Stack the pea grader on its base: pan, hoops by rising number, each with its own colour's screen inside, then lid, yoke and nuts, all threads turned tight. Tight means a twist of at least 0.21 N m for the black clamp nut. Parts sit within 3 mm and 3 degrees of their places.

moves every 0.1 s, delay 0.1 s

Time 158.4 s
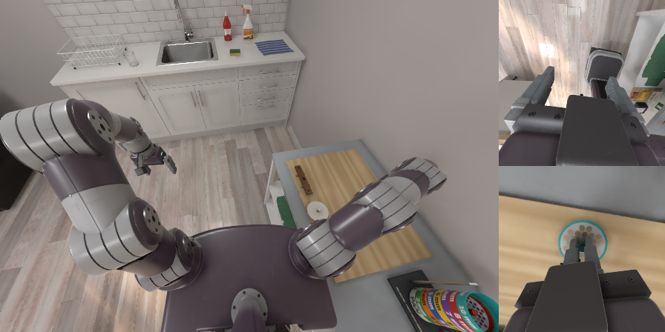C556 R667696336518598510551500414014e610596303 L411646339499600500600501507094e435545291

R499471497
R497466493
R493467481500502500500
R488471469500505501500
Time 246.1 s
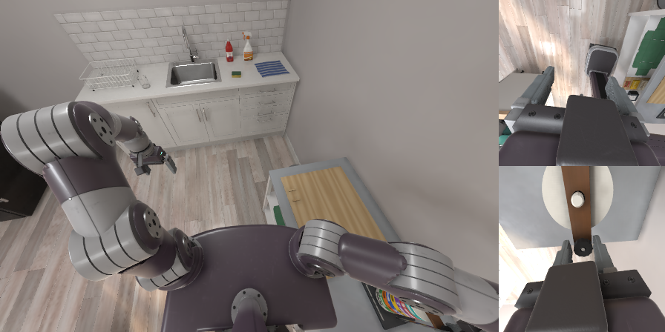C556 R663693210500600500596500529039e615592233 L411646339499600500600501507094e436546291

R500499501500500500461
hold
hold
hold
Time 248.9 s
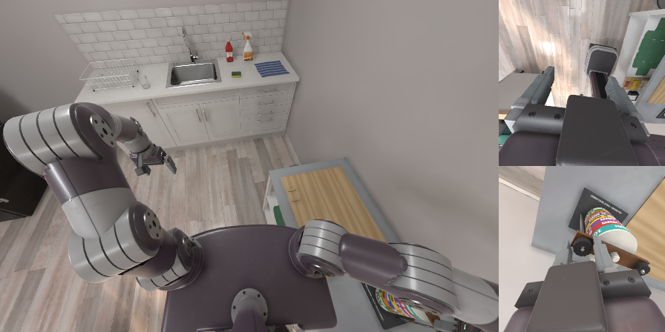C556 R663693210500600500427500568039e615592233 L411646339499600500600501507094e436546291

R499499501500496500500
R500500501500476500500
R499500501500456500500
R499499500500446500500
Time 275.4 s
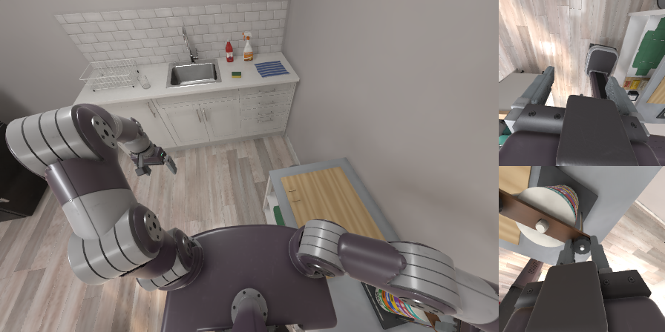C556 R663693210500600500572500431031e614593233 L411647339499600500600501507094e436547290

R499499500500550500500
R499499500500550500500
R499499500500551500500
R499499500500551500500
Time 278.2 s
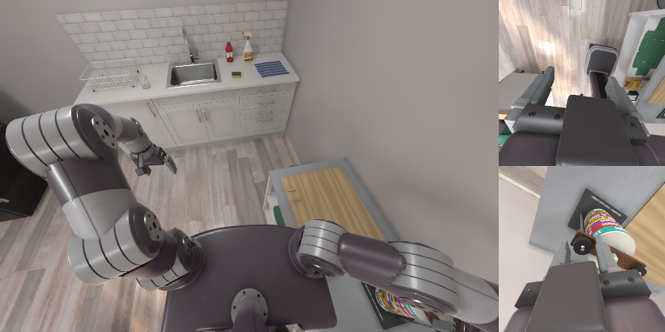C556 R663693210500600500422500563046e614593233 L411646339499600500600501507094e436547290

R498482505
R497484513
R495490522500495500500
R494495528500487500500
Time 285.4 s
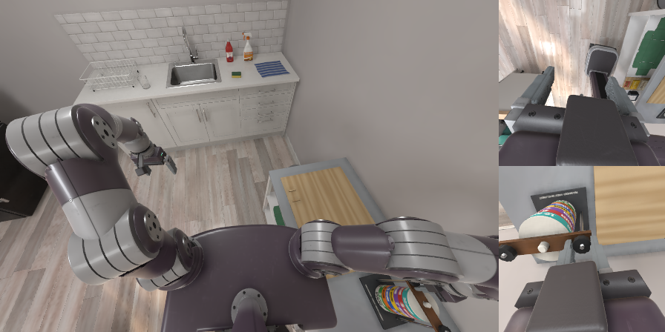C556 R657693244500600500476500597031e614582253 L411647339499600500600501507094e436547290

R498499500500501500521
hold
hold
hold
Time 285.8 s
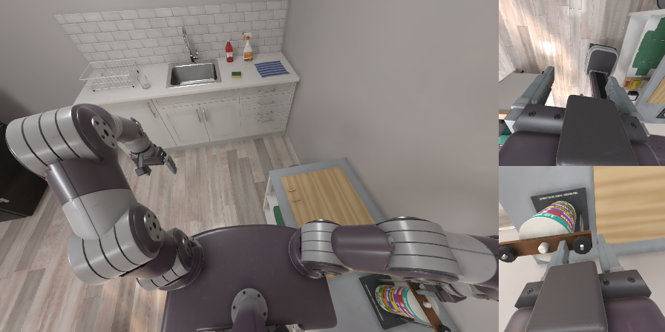C556 R656693244500600500477500597052e614582253 L411647339499600500600501507094e436547290

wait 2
R499489500 Le503506497
R499480500
R496476499
R492477498
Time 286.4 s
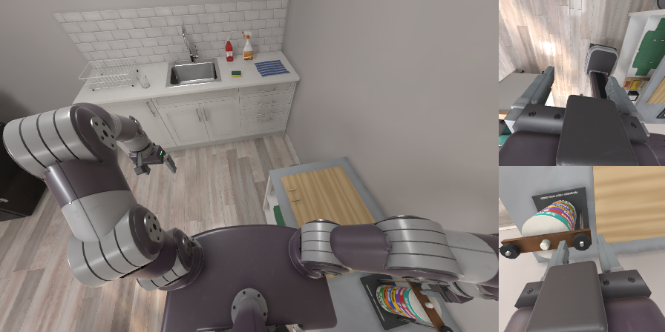C556 R656687244500600500477500597052e612578253 L411644339499600500600501507094e436546289

R479483496
R468488493
R458492491
R453495491
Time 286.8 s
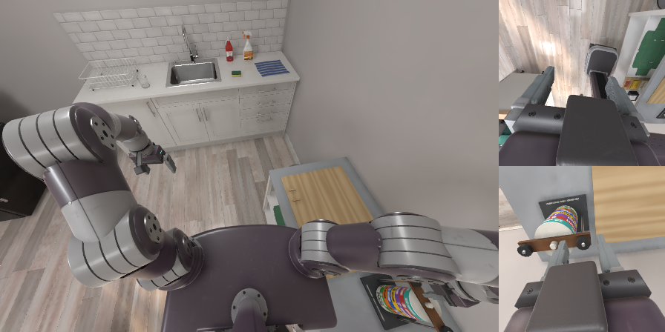C556 R648680242500600500477500597052e606569252 L411645339499600500600501507094e436546289

R453497491
R457498492
R469499494
R480499496
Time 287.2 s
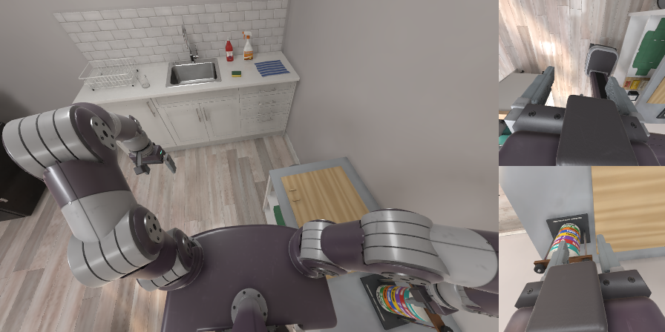C556 R630679239501600500477500597052e597561250 L411645339499600500600501507094e437546289

R490500498
hold
hold
hold
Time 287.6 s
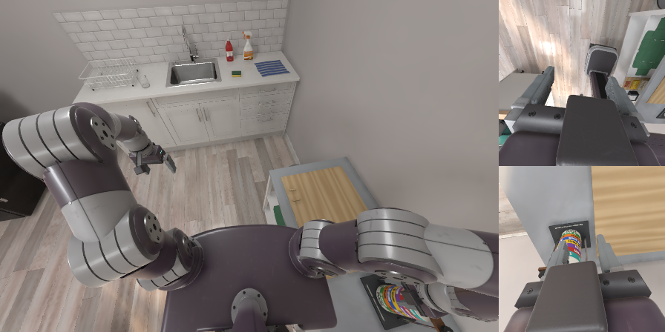C556 R624679238500600500477500597052e595560249 L411645339499600500600501507094e437546289

hold
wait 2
R499500499
hold
hold
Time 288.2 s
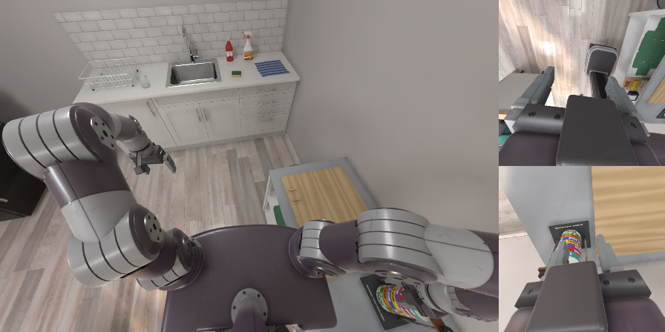C556 R625679238500600500477500597052e595560249 L411645339499600500600501507094e437546289

R500499500
hold
hold
hold
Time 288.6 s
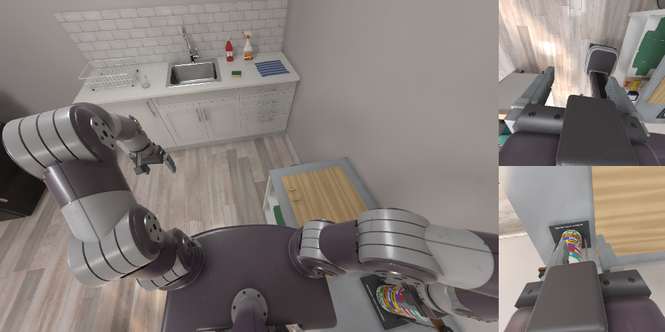C556 R625679238500600500477500597052e595560248 L411645339499600500600501507094e437546289

hold
hold
hold
hold
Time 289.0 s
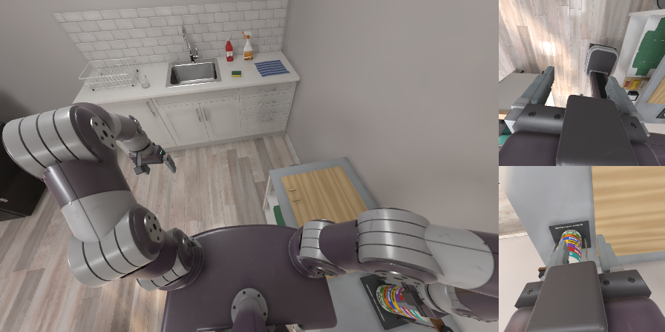C556 R625679238500600500477500597052e595560248 L411645339499600500600501507094e437546289

done
